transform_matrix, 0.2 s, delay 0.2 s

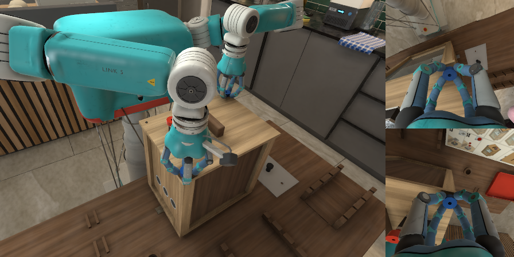R 535 -64 284, 0 -1 -100, -49 -87 1, 25, tips 0 -19 123, 20 0 123, 0 19 123, -18 0 123. L 330 208 284, 0 0 -100, -45 89 0, 25, tips 0 19 123, 19 0 123, 0 -19 123, -19 0 123. Base. Camera 769 -221 650, -61 43 -66, 52 85 7
right matrix: 0.873 -0.487 0.000 0.535 -0.487 -0.873 -0.007 -0.064 0.004 0.006 -1.000 0.284; gripper: 0.025; thumb: 0.000 -0.019 0.123; index: 0.020 0.000 0.123; middle: 0.000 0.019 0.123; ring: -0.018 0.000 0.123
left matrix: -0.891 -0.454 0.002 0.330 -0.454 0.891 -0.001 0.208 -0.001 -0.001 -1.000 0.284; gripper: 0.025; thumb: 0.000 0.019 0.123; index: 0.019 0.000 0.123; middle: 0.000 -0.019 0.123; ring: -0.019 0.000 0.123
base: 0.000 0.000 0.000

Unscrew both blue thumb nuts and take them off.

right matrix: 1.000 -0.002 0.000 0.534 -0.002 -1.000 -0.010 -0.064 0.000 0.010 -1.000 0.284; gripper: 0.006; thumb: 0.000 -0.008 0.118; index: 0.003 0.000 0.115; middle: 0.000 0.004 0.115; ring: -0.004 0.000 0.115
left matrix: -0.559 -0.829 0.005 0.331 -0.829 0.559 -0.003 0.208 0.000 -0.006 -1.000 0.284; gripper: 0.006; thumb: 0.000 0.012 0.120; index: 0.007 0.000 0.118; middle: 0.000 -0.007 0.118; ring: -0.007 0.000 0.118
